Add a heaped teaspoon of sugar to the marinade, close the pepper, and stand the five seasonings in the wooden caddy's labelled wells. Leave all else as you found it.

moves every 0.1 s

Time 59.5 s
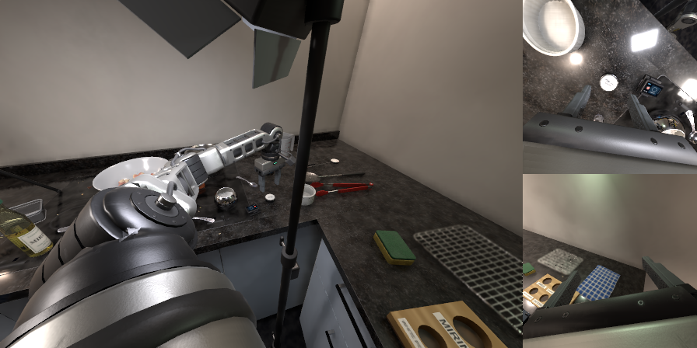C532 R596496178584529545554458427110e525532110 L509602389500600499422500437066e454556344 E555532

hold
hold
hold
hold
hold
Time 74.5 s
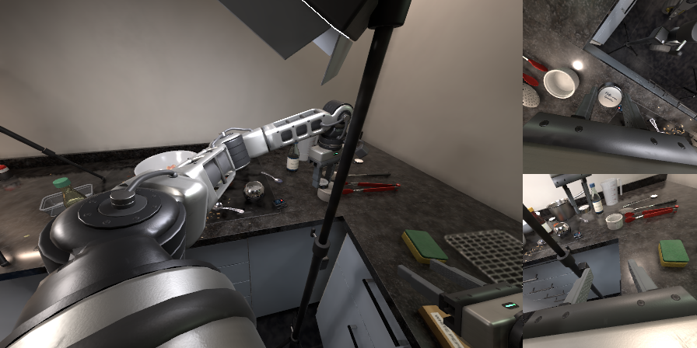C533 R573585297483544588598500518063e591584181 L544582362500600500415500448043e481546346 E555532

B439498542
B440498541
B446498537
B455498531
R501500500 B467499523
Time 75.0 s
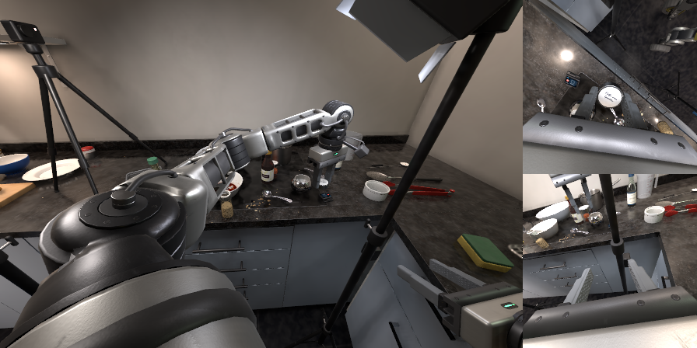C532 R574582303484544588598500518063e591582187 L545579369500600500415501448043e481544353 E555532

B481499513
R502501500 L503501500 B494500506
L503501500 B501500508
B502500517
L498500501 B500500529
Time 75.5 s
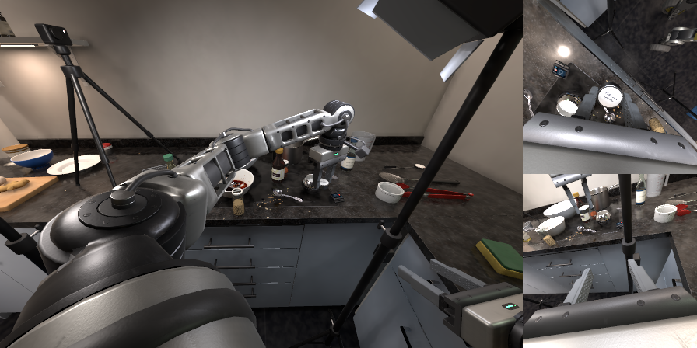C532 R573585301483544588598500519063e590584183 L543582366500600500415500447043e478546347 E555532

B499500540
R499499501 B499500550
L500500501 B500500559
L499500501 B500500566
B500500571
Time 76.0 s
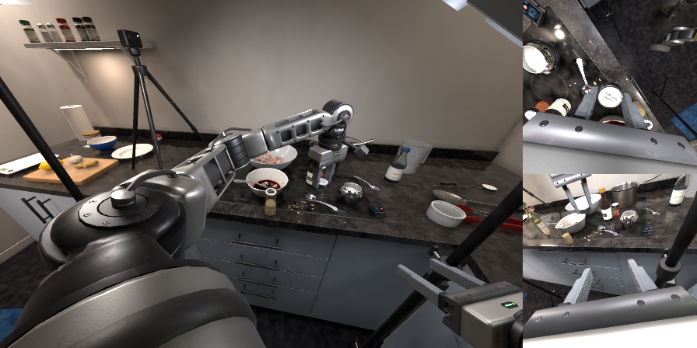C533 R573585300483544588598500519063e589584182 L543582366500600500415500447043e480546348 E555532

R499500500 B500500575
B500500578
B500500580
R500500500 L499500500 B500500580
L499500500500499500500 B500500578
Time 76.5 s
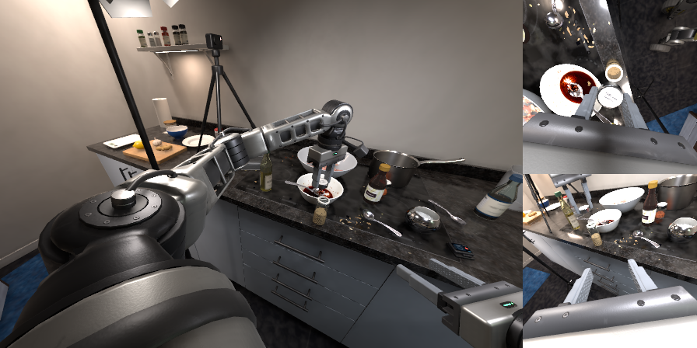C532 R574585302482544588598500520063e591585183 L544583367500600500416500446043e481547349 E555532

B500500574
B500500569
B500500563
L501500500 B500500556
B500500547
